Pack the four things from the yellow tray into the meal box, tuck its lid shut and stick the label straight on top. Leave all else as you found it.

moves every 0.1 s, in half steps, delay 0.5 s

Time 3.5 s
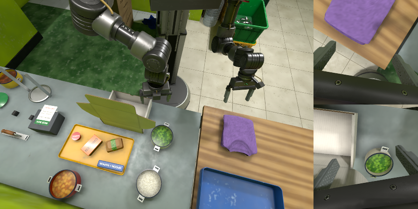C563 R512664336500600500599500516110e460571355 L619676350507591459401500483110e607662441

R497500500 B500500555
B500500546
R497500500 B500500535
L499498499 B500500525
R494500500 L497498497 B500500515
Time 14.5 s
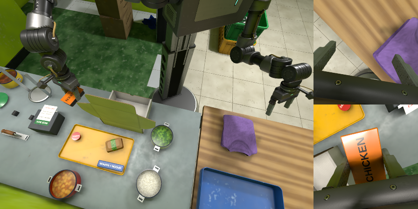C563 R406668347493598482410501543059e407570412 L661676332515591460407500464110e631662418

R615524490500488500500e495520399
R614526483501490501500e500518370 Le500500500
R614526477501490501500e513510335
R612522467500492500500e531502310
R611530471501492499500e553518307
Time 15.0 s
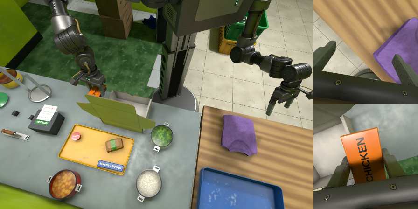C563 R434673352495598483406501534059e406572407 L661676331515591460407500464110e631662418

R605526471501492499500e566538334
R591522474e567542361
R568516482501496499500
R544508485
R521504493
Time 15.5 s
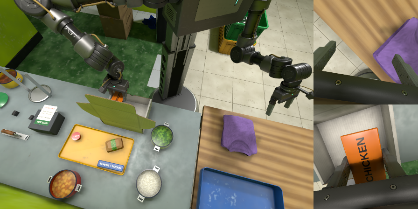C563 R461680346495598482404500527059e412576367 L661676331515591460407500464110e631662418

R509500497
hold
hold
hold
R497508497
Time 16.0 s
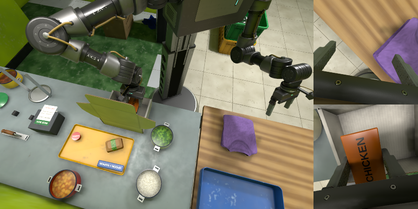C563 R476684342496599483403500523059e424583345 L661676331515591460407500464110e631662418

R493522496
R489544491
R485564490500502500500
R489578491
R493584496
R500572500
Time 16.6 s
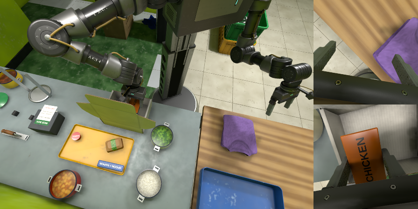C563 R476685341496599483403500523059e424584345 L661676331515591460407500464110e631662418

R500556500
R501538501
R501528501500500500510
R501514501
hold
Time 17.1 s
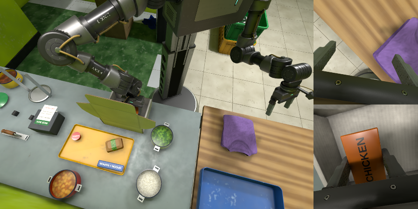C563 R474704339496599484403500524059e427592343 L661676331515591460407500464110e631662418

hold
hold
hold
R500488500
R500472500
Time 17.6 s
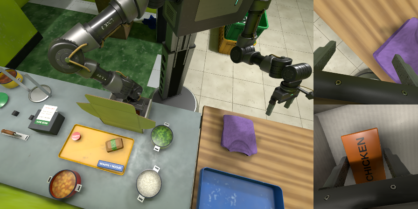C563 R474710339496599483403500524069e429596342 L661676331515591460407500464110e631662418

R500444500e483464508
R500422500e477454514
R500410500497498500500e471450522
R496410504494496500500
R481422512492496500500
R463438525489496500500
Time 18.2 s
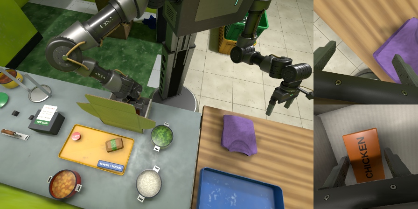C563 R474705339496599483403500524069e428592343 L661676331515591460407500464110e631662418

R445460538483494497500
R433474545480492497500
R417482544475492497503e447440662 Le499500501
R409486535472492497500e463448652
R399488522466490496500e479456628
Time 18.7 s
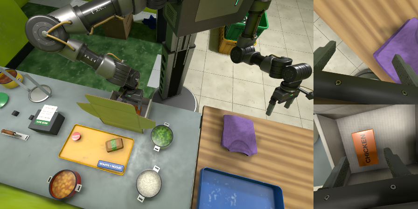C563 R471685341497598478402502522069e418581354 L661676331515591460407500464110e631662418

R389490509466488499500e491458583
R381490498467486501500e501462524
R381490486472484502500e503468494
R382490481476482504500e503476480
R385492475482482504500
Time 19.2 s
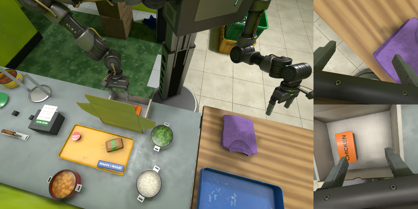C563 R452681351502591459401509514072e407568388 L661676332515591460407500464110e631662418

R387496475489480505503
R390496469494480508500
R392496462500478508500
R398500451503478509500
R407502437505478509500
